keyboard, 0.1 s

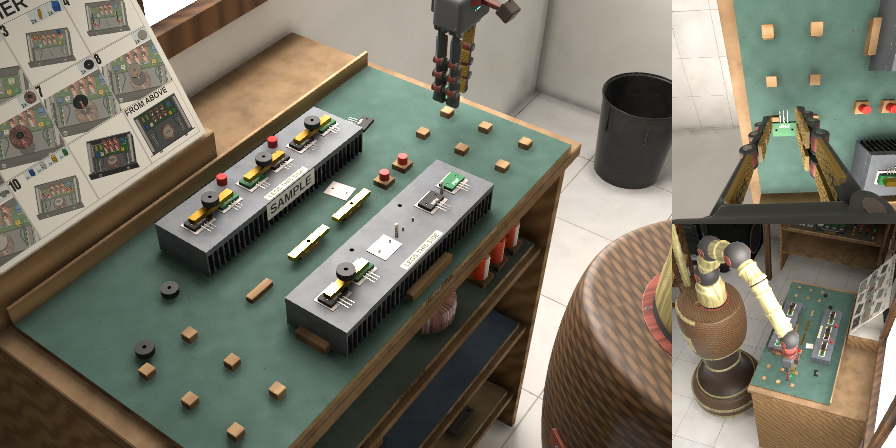R 180 801 1226, -1 100 1, -61 0 -79, 35. Base. Camera 890, -1 67 74, 100 2 0

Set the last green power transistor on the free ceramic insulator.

> a7 r9 s19 x35
